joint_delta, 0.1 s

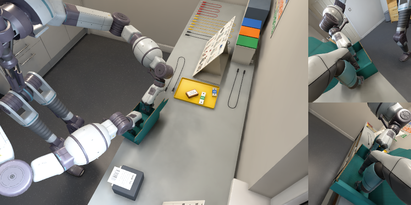R joints 77 33 -89 98 72 -41 -21, 606 65 804, 7 2 -100, 13 99 3, 16, tips 20 33 153, 23 83 155, 9 54 93. L joints 62 49 -61 88 104 -68 -80, 630 202 820, 1 -11 -99, 20 98 -10, 4, tips 22 -41 152, 24 -76 154, 9 -55 82. Torso joints 522. Base. Camera 960 -498 1878, -24 57 -79, 93 37 -1

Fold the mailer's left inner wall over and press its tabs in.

R488502500493506518488502t511498501i500500500m500500500 L488504516488543505457497t503481494i504520493m500499499 T499 B500500500
